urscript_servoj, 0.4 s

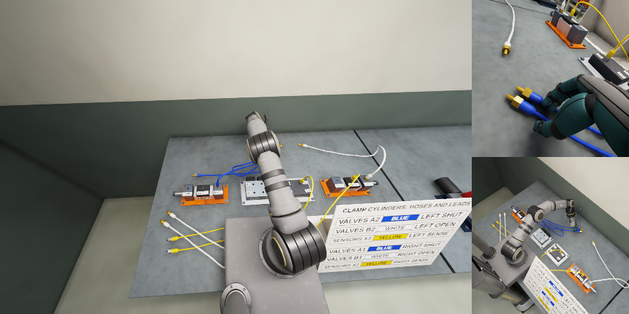R joints -16 66 -22 60 -15 76 160, 560 -83 870, 27 -26 -93, -79 -61 -6, 24, tips 12 21 105, 20 58 105, 6 58 105. Torso joints 581. Base. Camera 13 155 1544, 59 -3 -81, -6 -100 0
servoj([-0.2738, 1.1459, -0.3768, 1.0412, -0.2600, 1.3275, 2.7865])
rq_move(179)
set_thumb([0.012, 0.021, 0.105])
set_index([0.020, 0.058, 0.105])
set_middle([0.006, 0.058, 0.105])
set_torso([0.581])
set_base([0.000, 0.000, 0.0000])

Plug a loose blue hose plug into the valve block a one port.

servoj([-0.2004, 1.2287, -0.3794, 0.8854, -0.2562, 1.3679, 2.7288])
set_thumb([0.013, 0.020, 0.105])
set_index([0.020, 0.057, 0.105])
set_middle([0.005, 0.058, 0.106])
set_base([0.000, 0.000, -0.0002])
